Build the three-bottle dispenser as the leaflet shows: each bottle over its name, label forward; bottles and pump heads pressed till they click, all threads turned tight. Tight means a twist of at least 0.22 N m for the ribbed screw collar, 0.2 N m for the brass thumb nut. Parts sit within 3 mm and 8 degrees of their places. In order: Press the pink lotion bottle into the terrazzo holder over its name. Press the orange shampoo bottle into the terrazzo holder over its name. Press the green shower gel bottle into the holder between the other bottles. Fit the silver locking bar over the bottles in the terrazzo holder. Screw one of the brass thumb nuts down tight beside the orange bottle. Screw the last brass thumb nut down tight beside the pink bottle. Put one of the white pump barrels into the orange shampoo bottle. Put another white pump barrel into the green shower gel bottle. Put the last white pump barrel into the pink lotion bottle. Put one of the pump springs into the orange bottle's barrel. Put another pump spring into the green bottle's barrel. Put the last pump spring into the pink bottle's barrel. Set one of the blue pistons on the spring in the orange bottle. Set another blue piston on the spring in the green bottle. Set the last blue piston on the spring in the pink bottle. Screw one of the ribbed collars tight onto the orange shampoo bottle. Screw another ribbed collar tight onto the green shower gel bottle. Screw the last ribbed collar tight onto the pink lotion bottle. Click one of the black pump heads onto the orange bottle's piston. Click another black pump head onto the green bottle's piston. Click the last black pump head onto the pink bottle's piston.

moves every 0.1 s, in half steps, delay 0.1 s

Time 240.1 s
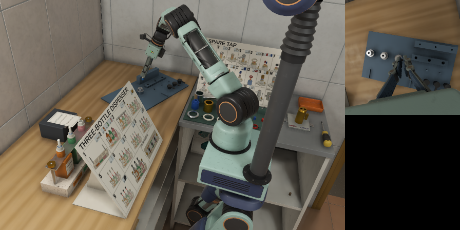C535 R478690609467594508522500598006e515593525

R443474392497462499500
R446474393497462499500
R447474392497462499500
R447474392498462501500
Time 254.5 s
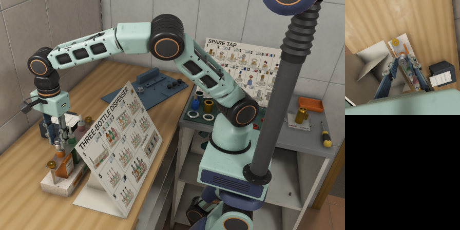C535 R419674451500600500409500541034e503578446

R502508499
hold
hold
hold
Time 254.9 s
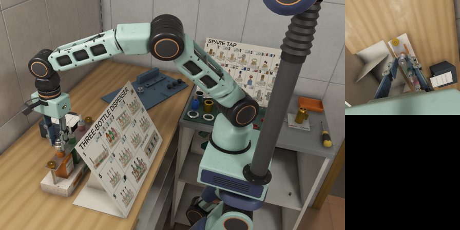C535 R420675451500600500409500541034e503578446

R498504501
R498508501
R500512500
R500512500
R500508500
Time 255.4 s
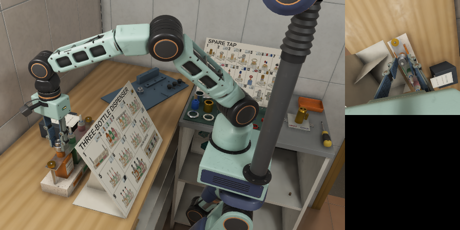C535 R419676451500600500409500541034e503579446

R500504500
R500506500
R502508499
hold
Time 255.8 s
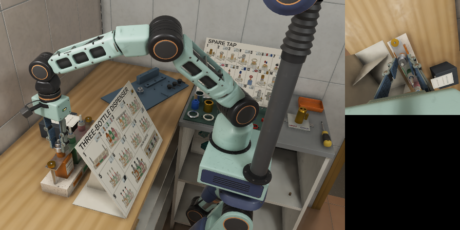C535 R419677451500600500409500541034e502579446

R503510501
R501512502
R501512502500506500500
R500514500500540500500
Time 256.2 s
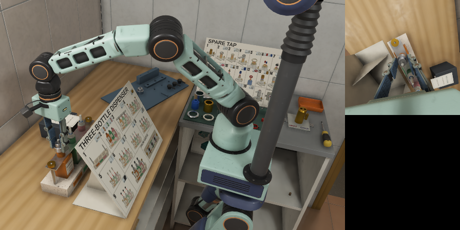C535 R419677451500600500409500542034e502579446

R500514500500578500500e501510471
R501514497500596500500
R499510498500600500500
R499510498500600500500
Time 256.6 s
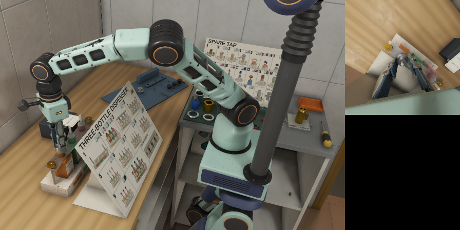C535 R420678452500600500446500584034e503580442

R498510496501592502500
R499510498503558501500
R500504500500522500500
hold
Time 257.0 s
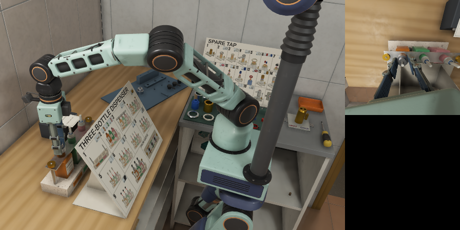C535 R420678451500600500497500600034e503582437

hold
R500504500500500500510
R500504500500500500505
hold
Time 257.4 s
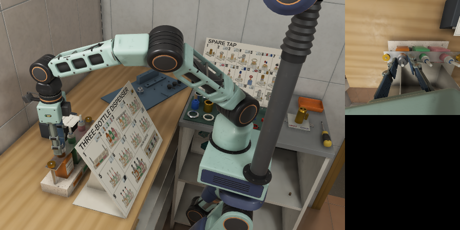C535 R420679451500600500498500600040e503583437

hold
R499498503
R499496509
R493496509499496498500
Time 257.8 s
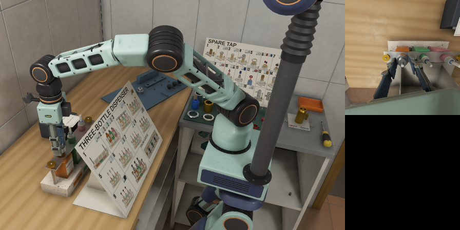C535 R420679451500600500498500600039e503582437

R478498505501488497500
R475500498502482499500
R486500487501482502500
R506500484501482502500
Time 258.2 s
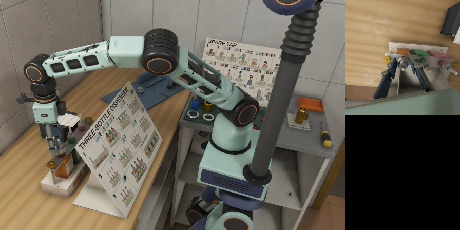C535 R416678451501600500488500599039e500585438

R522500491501480502500
R532500499500480500500
R536500504499482498500
R525500509497482499500
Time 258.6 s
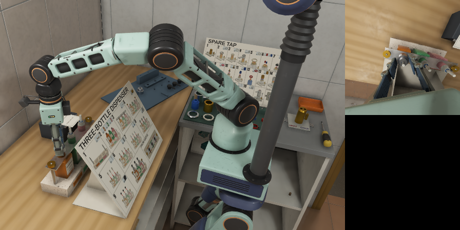C535 R421679451500600501474499597039e503582438

R509500516499482498500
R490500513499482498500
R477502501500482500500
R469502494500482500500
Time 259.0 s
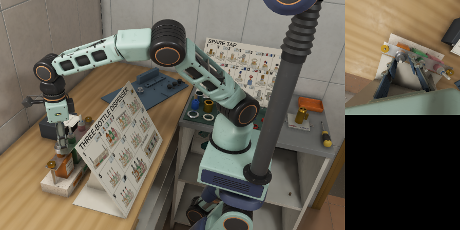C535 R422678453500600500461500592039e504580440

R467502490500482500500
R475502487501482502500
R493500483501482502500
R510500487501482502500
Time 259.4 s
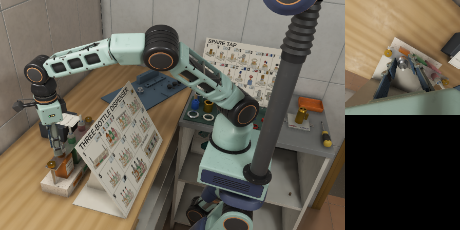C535 R417679450501600500448500586039e500583441

R522500501501482502500
R528500514500482500500
R532500519499482498500
R521500519499482498500
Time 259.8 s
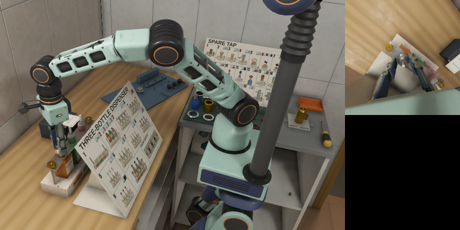C535 R421679451499600501437499578039e503580441

R503500518499482498500
R484500509499482498500
R477502492499482498500
R474502481500484500500
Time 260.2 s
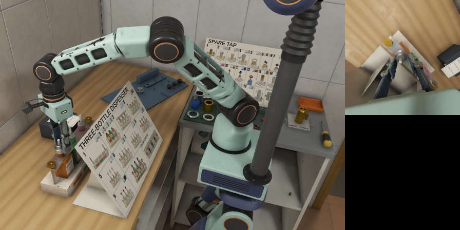C535 R420679453501600500425501566039e502580444

R475500476501484502500
R484500478501482502500
R501500482501482502500
R513500495501482502500
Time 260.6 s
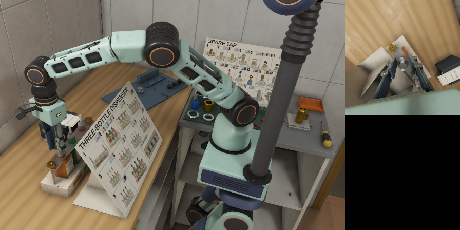C535 R418679448501600500417500556039e501582443

R520500511501482502500
R522500526500482500500
R521500530499482498500
R511500526499482498500
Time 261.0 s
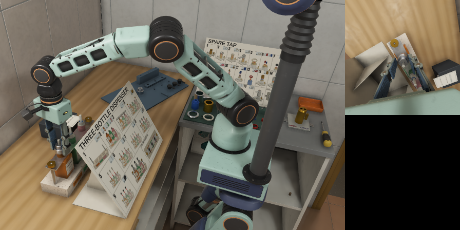C535 R421679452499600501410499543040e504578445

R494500518499482498500
R484500504499482498500
R483502486500482500500
R484502472501484502500
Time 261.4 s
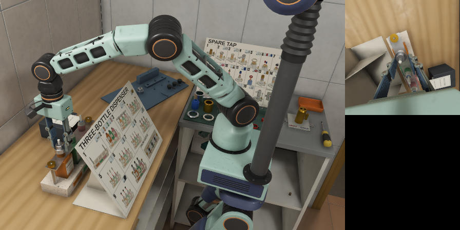C535 R420679453501600500405501530040e502580447

R483502466501486502500
R492500471501490502500
R506500482
R514500498
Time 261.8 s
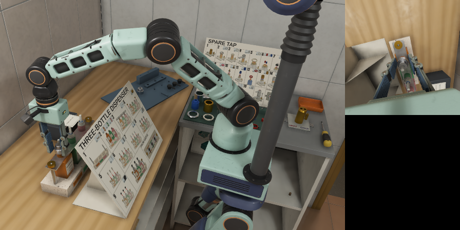C535 R419679448501600501403500523039e501581445

R514500518
R513500529
R512500534
R505500528
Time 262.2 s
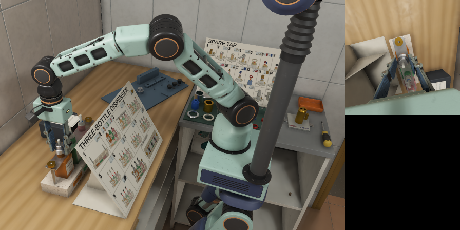C535 R420679452499600500403499523040e503578446

R494500518
R486500502
R486502482
R487502471
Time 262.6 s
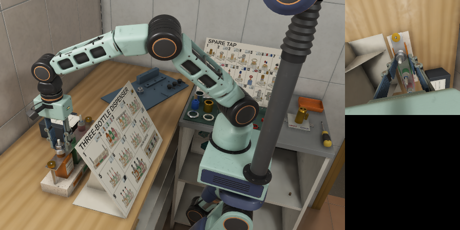C535 R420679454501600501403501523040e502579448

R485500465
R491500473
R497500484
R502500495
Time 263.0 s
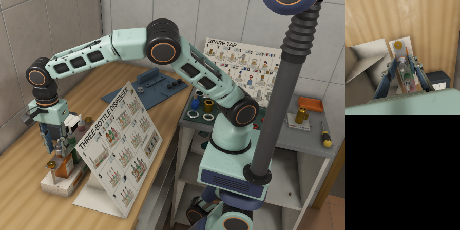C535 R418680448501600501403501523039e501581445

R504500498
hold
hold
hold
R506500498
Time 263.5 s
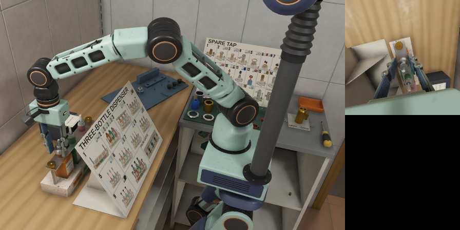C535 R419680448500600501403500523039e502580445

R511498500
R511498511
R513498525
R514500533
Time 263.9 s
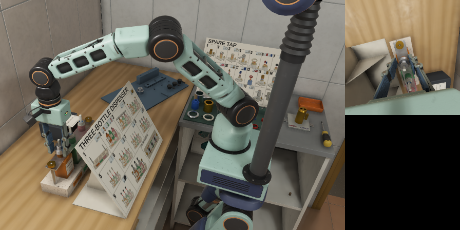C535 R420680449499600501403499523040e503579445

R511500532
R501500523
R491500510
R485500491
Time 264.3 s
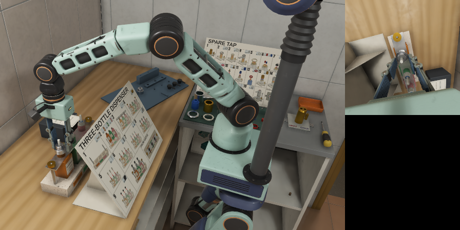C535 R421680455500600500403500523039e503578448

R487500475
R489500468
R489500468
R501500476
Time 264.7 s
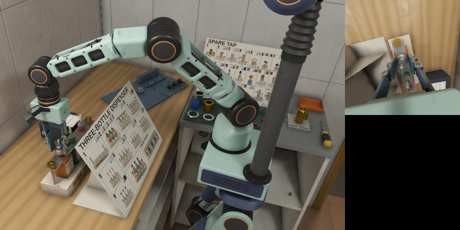C535 R419680450501600501403501523039e501580446

R512500488
R515500509
R513500525
R514500533
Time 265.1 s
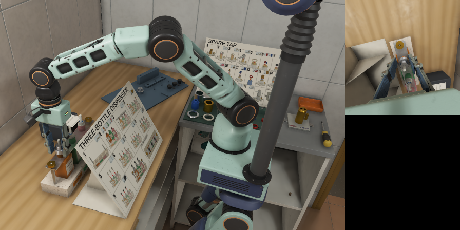C535 R420680449499600501403499523040e503579445

R511500532
R501500523
R489500511
R485502491
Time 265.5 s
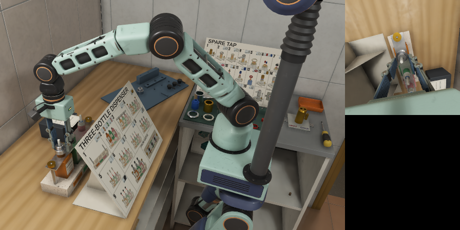C535 R420680455500600501403500523039e502579448

R488500477
R486500467
R489500468
R495500478
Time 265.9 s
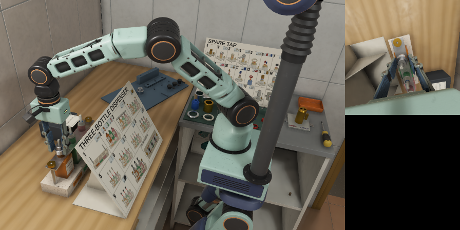C535 R419680450501600501403501523040e501580446

R502500488
hold
hold
R502500499
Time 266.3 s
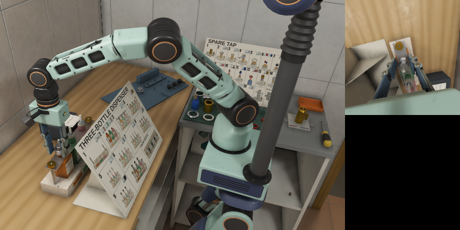C535 R419680448500600501403500523039e501580445

hold
hold
hold
R506500499
R511500500
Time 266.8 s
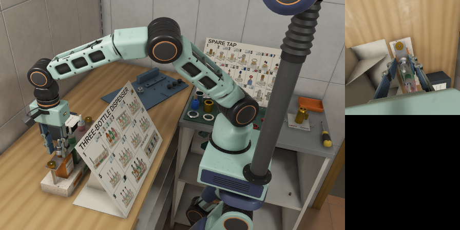C535 R419680448500600501403500523039e502580445

R511500511
R513500525
R514500533
R514500533
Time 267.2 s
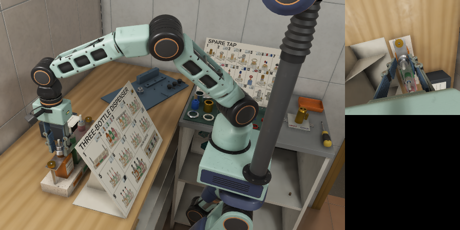C535 R420680452499600500403499523040e503578447

R502500521
R489500509
R485500491
R488500477
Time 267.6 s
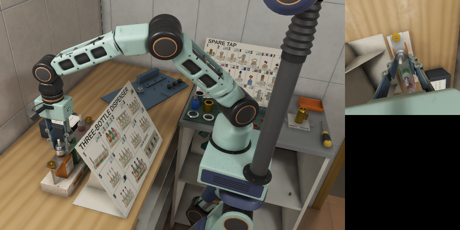C535 R420680454501600501403501523040e501579448

R488500466
R490500467e498510481
R501498478e506500484
R513498490
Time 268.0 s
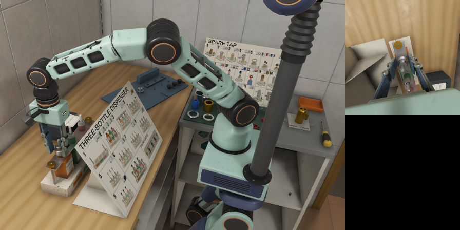C535 R419680448501600501403500523039e501581444

R515498511
R513500525
R514500533
R513500531
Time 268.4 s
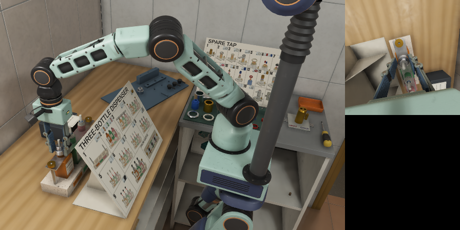C535 R420680451499600500403499523040e503579445

R500498522
R491500510
R486500493
R488500477
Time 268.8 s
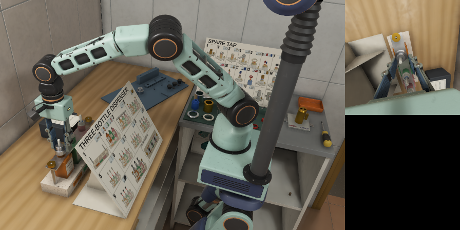C535 R420680454500600500403500523039e502579447

R488500466
R488500466
R495500478
R502500488499500503504
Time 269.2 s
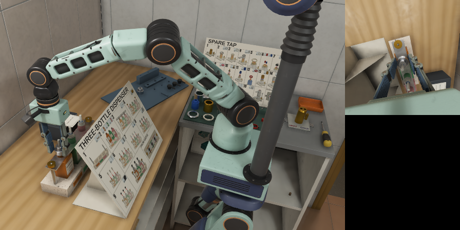C535 R419680449501600501403500523039e501581445

R505500502
R505500513
R505502517
R504502516500500500479
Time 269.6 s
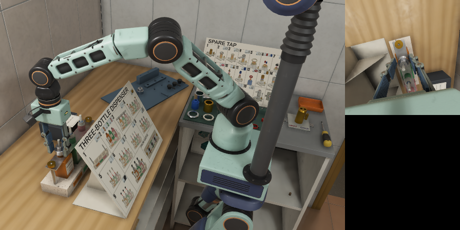C535 R420680450500600500403500523043e502580445

hold
hold
hold
hold
